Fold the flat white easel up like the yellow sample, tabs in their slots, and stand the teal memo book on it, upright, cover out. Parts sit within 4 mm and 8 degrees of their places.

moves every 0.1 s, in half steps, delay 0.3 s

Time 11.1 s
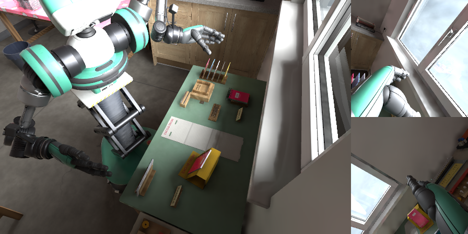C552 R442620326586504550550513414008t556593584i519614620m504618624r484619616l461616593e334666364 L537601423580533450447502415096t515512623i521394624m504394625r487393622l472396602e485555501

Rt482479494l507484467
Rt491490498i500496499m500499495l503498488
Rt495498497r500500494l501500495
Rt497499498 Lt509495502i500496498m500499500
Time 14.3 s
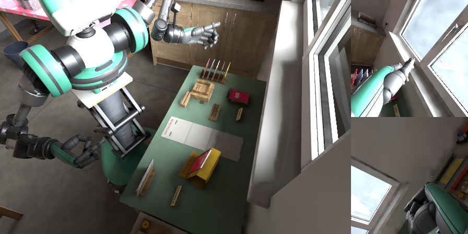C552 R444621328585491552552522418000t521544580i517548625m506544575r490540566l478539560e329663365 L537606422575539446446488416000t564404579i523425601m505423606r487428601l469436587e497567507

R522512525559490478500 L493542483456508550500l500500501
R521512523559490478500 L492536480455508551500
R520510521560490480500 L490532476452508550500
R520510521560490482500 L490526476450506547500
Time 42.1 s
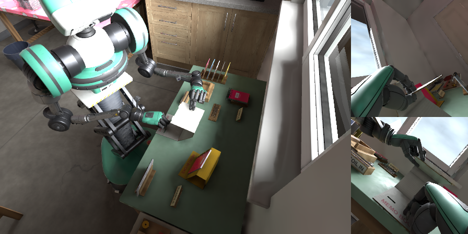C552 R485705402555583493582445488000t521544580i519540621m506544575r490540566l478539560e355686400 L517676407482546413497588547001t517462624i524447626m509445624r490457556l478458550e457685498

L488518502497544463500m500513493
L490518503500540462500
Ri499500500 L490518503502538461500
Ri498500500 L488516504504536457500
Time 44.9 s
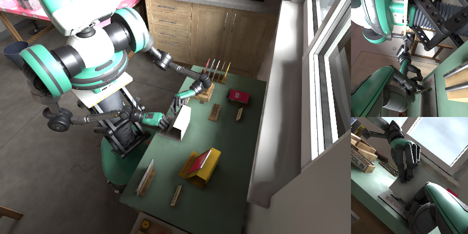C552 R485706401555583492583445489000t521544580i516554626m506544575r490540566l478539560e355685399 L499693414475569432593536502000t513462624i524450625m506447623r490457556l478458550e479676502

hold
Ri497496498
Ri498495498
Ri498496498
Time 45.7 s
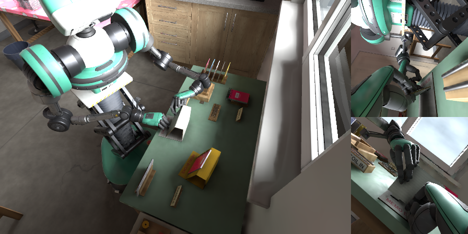C552 R485706401555583492583445489000t521544580i516553626m506544575r490540566l478539560e355685399 L499693414476569432594534502000t514462624i524450625m505447623r490457556l478458550e479676503

Ri500491496 L499498498497496495500i498508497
Ri499494497 L501500497499496498500
Ri499494497
hold
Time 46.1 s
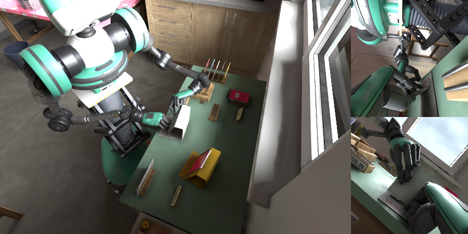C552 R485705401555583492582445489000t521544580i517550625m506544575r490540566l478539560e355685399 L499693414480569430596529501000t516462624i524449625m506448623r490457556l478458550e478676504

hold
hold
L498504496502498499500m498520486
hold
L498502496500498500500
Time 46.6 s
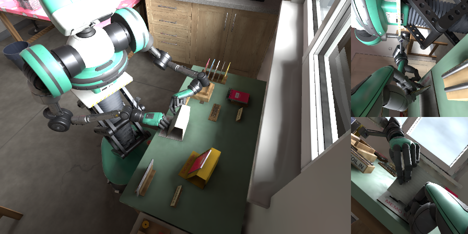C552 R485705401555583492582445489000t521544580i517549625m506544575r490540566l478539560e355685399 L499693414481569430596529501000t516462624i525449626m507448623r490457556l478458550e477677504

hold
Ri499495498
hold
L500502496500498500500
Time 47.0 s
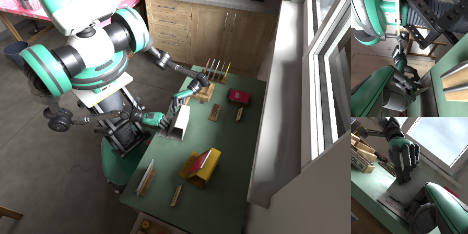C552 R485705401555583492582445489000t521544580i517548625m506544575r490540566l478539560e355685399 L498694414481569430596528501000t516462624i525449625m506448623r490457555l478458550e477677505

L498502496499498498500
L496502497500498496500
L495502498499498494500
L495504498
L496506497
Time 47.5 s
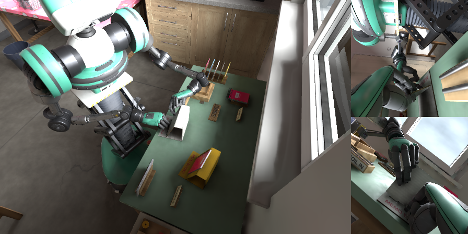C552 R485705401555583492582445489000t521544580i517548625m506544575r490540566l478539560e355685399 L498694415482569430597526501000t516462624i525449625m506448623r490457555l478458550e477677505

L500508496500498500500
hold
hold
L500504496499496503500t505478491i498506498m499514492
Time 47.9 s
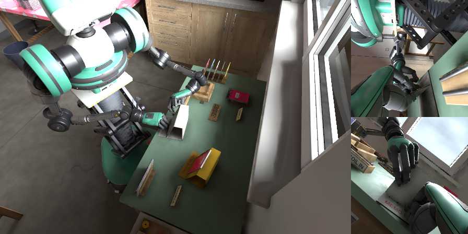C552 R485705401555583492582445489000t521544580i517548624m506544575r490540566l478539560e355685399 L497694415484568429597523500000t516462624i525449626m506449622r490457556l478458550e476677506

L500502496t502493498i499502499m500504498
Ri499496499 Lt500501500i500499500m500499500
L502502495500498500500t500501500i500498500m500498500
Ri499496498 Lt500502500i500498500m500498500
Ri500494498 Lt500502500i500498500m500497500
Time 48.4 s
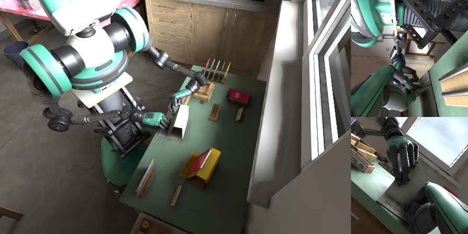C552 R485705401555583492582445489000t521544580i517547624m506544575r490540566l478539560e355685399 L497694415484568428597524501000t516463624i525449626m506448623r490457556l478458550e475677506

Lt500506500i500491500m500493501r500501502l500501501
Ri499495498 L501500497i500489500m500491502r500501505l500501503
Ri500493497 Li499492500m500494502r500502509l501502506
Lt500501500m500497502r500501508l501501504
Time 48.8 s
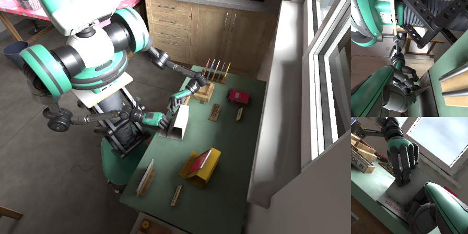C552 R485705401555583492582445489000t521544580i517549625m506544575r490540566l478539560e355685399 L497695415484568428597524501004t515465624i525446626m506445622r490457555l478458550e475677506

R499512503 L509492509m500499501
R499510503i500494498 L520474530r500500503l501501503
R498500501502500504500 L527458551500498500500
R495488498505500504500 L527448565497496499500r500501501
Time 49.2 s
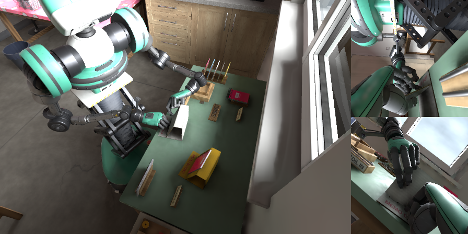C552 R485705401555583493582444489000t521544580i517549625m506544575r490540566l478539560e355685399 L497695414484568428597524502017t515470624i524437626m506438625r490459564l479460556e475677506

R491478487514500504500i500493497 L516442573495488498500l500500502
R488470468528498506500i499498499 L498438578493480495500m500499500
R484468452538496507500i499502501 L481440580489474492500
R483464441546496510500i499505502 L470444577486472491500
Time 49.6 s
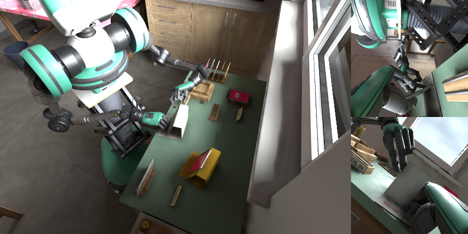C552 R484704401553585495584447487000t521544580i518545623m506544575r490540566l478539560e354685396 L503685426487567427597523504017t515470624i524437626m506437625r490460566l479461558e474673515

R484456431549498511500 L468450569487472493500
R486450422550498510500i500502501 L471456561487474493500
R487446416548496509500 L475464552490478494500
R487442412541496510500 L478470543491480496500e426482514
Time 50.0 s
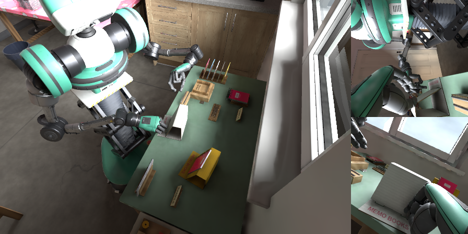C552 R481696391548585521587457474000t521544580i517546624m506544575r490540566l478539560e354682377 L499671443506560421596518521018t515470624i524437626m506437625r490460566l479461559e453672524

R487442412534498509500 L484478529494486497500e449478518
R487442412528498506500 L493490513e478488509
R485444411522498504500
R483446412517498502500
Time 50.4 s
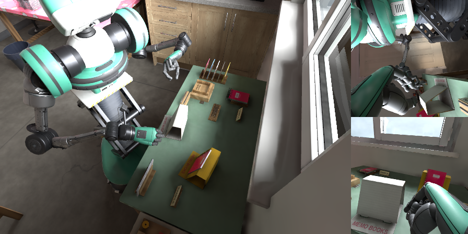C552 R478684373542577548589474464000t521544580i518547624m506544575r490540566l478539560e353672358 L494664453522554419592516535018t515470624i524437626m506436625r490460566l479461559e436669527

R483450416514498501500
R485456424513500502500
R488462434511500503500
R488466443508500503500
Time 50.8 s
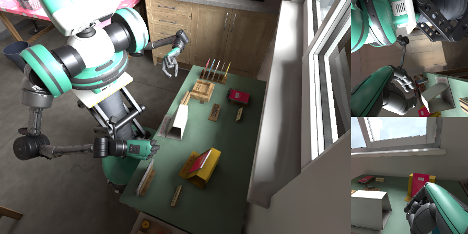C552 R474672354540569560590482461000t521544580i518547624m506544575r490540566l478539560e353664349 L494663454523554419592516536018t515470624i524437626m506436625r490460566l479461559e436669527

R493478461507500501500
R498490483
hold
hold
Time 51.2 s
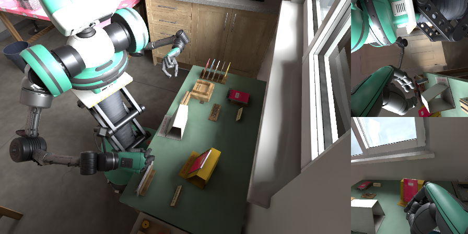C552 R471663340539565565590486460000t521544580i518547624m506544575r490540566l478539560e355661345 L494663454523554419592516536018t515470624i524437626m506436625r490460566l479461559e436669527

hold
hold
hold
L499498503
hold
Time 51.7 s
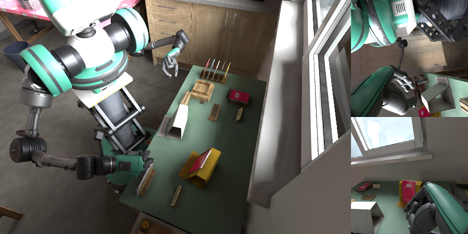C552 R471663339539564566591487460000t521544580i518547624m506544575r490540566l478539560e355661345 L494663454523554419592516536018t515470624i524437626m506436625r490460566l479461559e436669527

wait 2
R499500498t500500502i499504501
Rt500499515i499518504m500501511
Rt497483537i499534504m499513533
Rt495455542i504546502m499543548l501500500
Rt495450528i505540498m500557538
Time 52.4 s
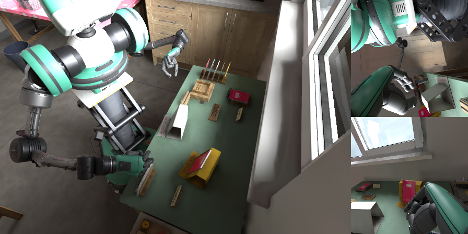C552 R471663339539564566591487460000t521544581i517548625m506544575r490540566l478539560e355661345 L494663454523554419592516536018t515470624i524437626m506436625r490460566l479461559e436669527

Rt497461508i503529496m501543518
Rt499481497i504516496m501524501
Rt500492498m501511499
Rt500496499
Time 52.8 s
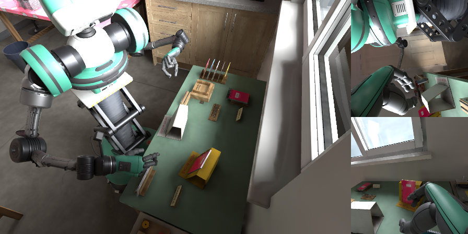C552 R471663339539564566591487460075t516501626i520593628m505589625r490540566l478539560e355661345 L494663454523554419592516536018t515470624i524437626m506436625r490460566l479461559e436669527

hold
hold
R487500466510498502500t500503501i500496500m500495500
R472502429521498505500t500509501i500490500m500489500
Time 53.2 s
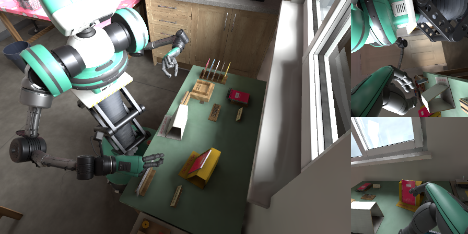C552 R471663339539564566591487460096t515488623i523604625m506605625r490540566l478538560e355661345 L494663454523554419592516536018t515470624i524437626m506436625r490460566l479461559e436669527

R464502406528498506500t500511501i500489500m500487500
R462504398531498506500t500512500m500487500
R460510394531498506500t500511500i500492499m500488500
R461518401531498506500t500512500i500488500m500488500
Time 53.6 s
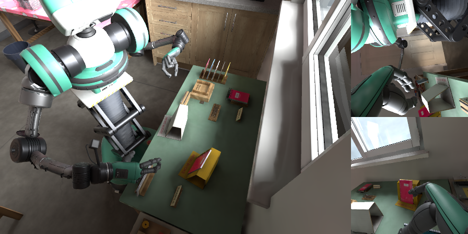C552 R467663329537558573591493459088t515494624i523596627m506598625r490540566l478538560e357660343 L494663455523554419592516536018t515470624i524437626m506436625r490460566l479461559e436669527

R468540413529500507500t500514500i500487500m500488500
R476560433526500507500t500512500i500488500m500488500
R487570462518500504500t500511500i500488500m500488500
R495570487509500504500t500509500i500495500m500495500
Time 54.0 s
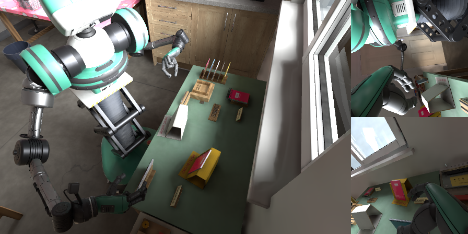C552 R458666308534541585592506461060t515508624i523584625m506583625r490540566l478538560e367655339 L494663454523554419592516536018t515470624i524437626m506436625r490460566l479461559e436669527

R499562498504500503500t500502500i500495500m500496500
R500548500503500501500t500503500i500497500
R500526500t500501500i500499500m500499500
Rt500510498i500496499m500496499r500501498l501501498
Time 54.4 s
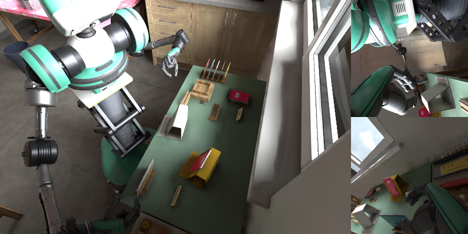C552 R456680301532531589592514462035t515521624i523572625m506571625r490540566l478538560e376655338 L494663454523554419592516536018t515470624i524437626m506436625r490460566l479461559e436669527

R500502500t500501500i501500500m500500501r500501500l501501500
Rt500507498i500496499m500497499r500500499l500501499
R501500502501500502500t500499501i500499501m500499501r500500501l500500501
R505504513t500502501i500497501m500495500
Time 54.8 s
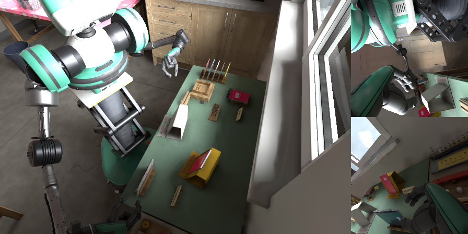C552 R456685301532530590592514462031t515524624i523570625m506569625r490540566l479539560e377655338 L494663454523554419592516536018t515470624i524437626m506436625r490460566l479461559e436669527

R507510526499500503500t500501501i500497501
R508512532499500503500t500504500i500495500m500496500
R508512532t500507499i500496499m500497499r500500499l500500499
R509510529t500502500i500498500m500499500r499500500l500500499
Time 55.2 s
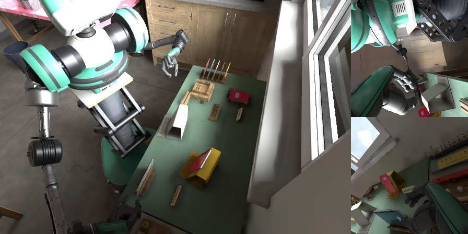C552 R456686303532530590591515462024t515527624i524567626m506566625r490540566l479539560e375657340 L494663454523554419592516536018t515470624i524437626m506436625r490460566l479461559e436669527

R509508525t500503499i500497499m500498499
R508506520t500499500i500501500m500501500r500500501l500500501
R506506515i500501500
R502502508m500501501
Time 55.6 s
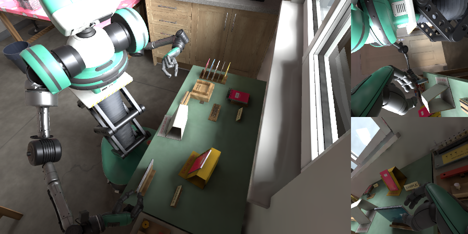C552 R458688310532531590591516462015t515532624i524563625m506562625r490540566l479539559e372661343 L494663454523554419592516536018t515470624i524437626m506436625r490460566l479461559e436669527

hold
hold
R500500500
Rt500501501i500497500m500497500
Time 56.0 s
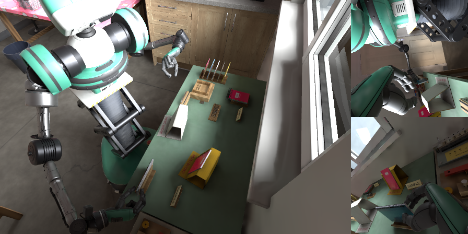C552 R459689313532531590591516462016t515532624i524563625m506563625r490540566l478539560e371662344 L494663454523554419592516536018t515470624i524437626m506436625r490460566l479461559e436669527

Rt500504501i500495500m500494500
Rt500504500i500495500
Rt500506500i500495500m500494500
Rt500506500i500495500m500500499
Ri500495500m500500499
Rt500506500i500494500
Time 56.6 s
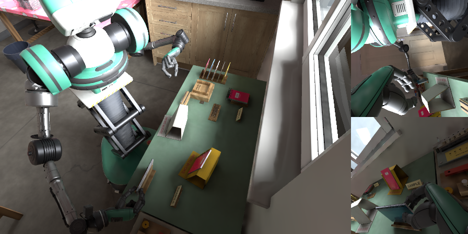C552 R459689313532531590591516462009t515535625i524558625m506559626r490540566l478539560e371662344 L494663454523554419592516536018t515470624i524437626m506436625r490460566l479461559e436669527

Rt500505498i499497499m500495499r500500499l501500499
Rt501514494i498494497m499491497r500500497l501500497
Rt502522490i497490495m499488495
R500496500t502522490i497488494m499489495r500500497l501500497
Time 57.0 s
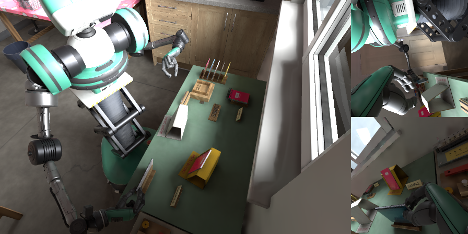C552 R459689313532531590591516462003t515538626i525555627m506559625r490540566l478539560e371662344 L494663454523554419592516536018t515470624i524437626m506436625r490460566l479461559e436669527

R502474499i497487495r500500497l501500497
R507446501498500501500t503521491m499489495r500500497e487484489
R513422511493498504500t503517493i498489496m500492496r500500497l500500498e481480485
R517414527485496506500t503515494i498490496m500493497r500500497l500500498e476482485 L500500500
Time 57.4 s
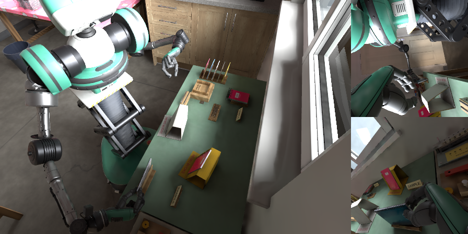C552 R459689313532531590591516462000t515541624i523555625m506556625r490540563l479539557e371662344 L494663454523554419592516536018t515470624i524437626m506436625r490460566l479461559e436669527

R520426555472492510500t503518493i498489495m500492496l500500498
R521440579460490514500t503520492i498488495m499491496r500501497l500501498
R523456594456490514500t503521491l500501498
R523468599454488515500
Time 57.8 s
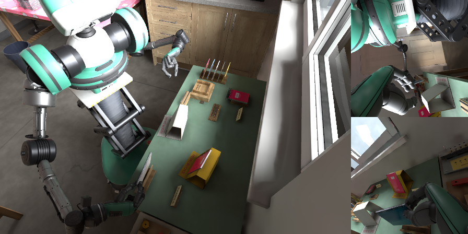C552 R462673316529540587591516463000t515541624i523555626m507555625r490540559l479539554e365658341 L494663454523554419592516536018t515470624i524437626m506436625r490460566l479461559e436669527

R525474600454488515500m499490495r499501499l500501499
R529476598454488515500
R530482600454488515500
R531484601454488515500r500502499l500501499
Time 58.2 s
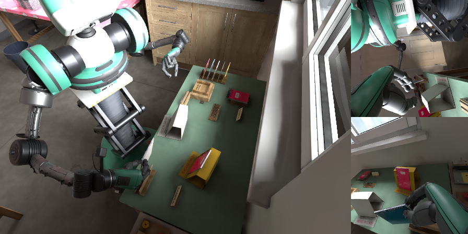C552 R467665336515570570593515465000t515541624i525554625m506556625r491541557l479540552e362653338 L494663454523554419592516536018t515470624i524437626m506436625r490460566l479461559e436669527

R531486601454488515500
R532488603454488515500
R533492605452488516500
R534496607452488516500
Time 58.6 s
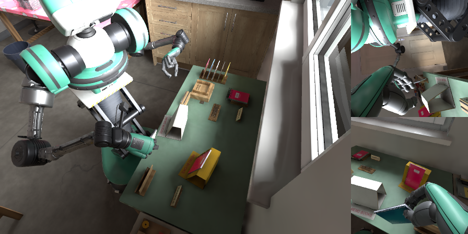C552 R473662357500591542594515468000t515541624i525554625m506556625r490542556l478542551e376650335 L494663454523554419592516536018t515470624i524437626m506436625r490460566l479461559e436669527

R534502607456488514500
R533508605460490514500e622454542
R529516598465492511500e606432539
R527522585471492509500e588422537
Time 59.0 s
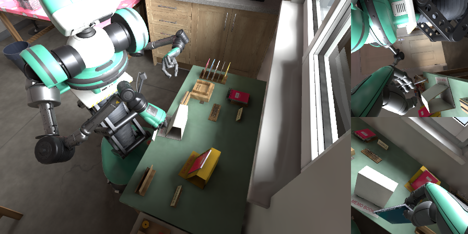C552 R480661378486599507595516472000t515541624i525554625m506556625r490543556l478542550e403644340 L494663454523554419592516536018t515470624i524437626m506436625r490460566l479461559e436669527

R521526570479494507500e567432537
R517528559487496505500t504521491i496488495e553448536
R513526545493498504500e538472534
R510518536495498503500
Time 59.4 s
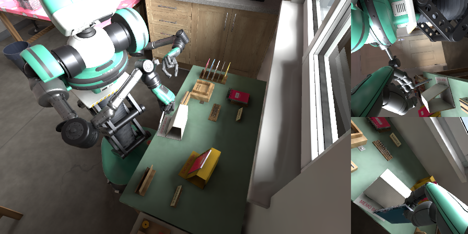C552 R486665397478596481595517474000t515541624i525554625m506556625r490543556l478542550e423629348 L494663454523554419592516536018t515470624i524437626m506436625r490460566l479461559e436669527

R506508520
Rt504515494i498491496m499494497
hold
hold
